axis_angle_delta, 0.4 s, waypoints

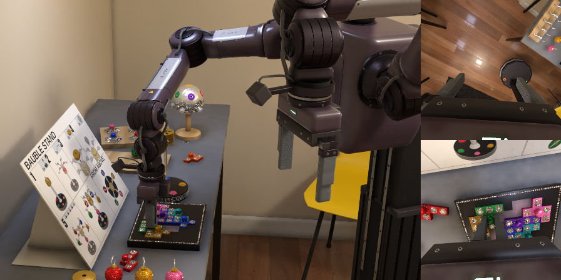R 471 -213 40, 0 0 -100, -50 -87 0, 14. L 433 464 455, 0 0 -100, 0 -100 0, 110. Base. Camera 924 1308 899, -35 -86 -37, -93 36 2

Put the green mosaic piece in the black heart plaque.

right position: 0.1 0.0 -0.4; gripper: 0.0
left position: 0.0 0.0 0.0; rotation: 0.93 -0.37 0.07 0.1
base: 0.0 0.0 0.0
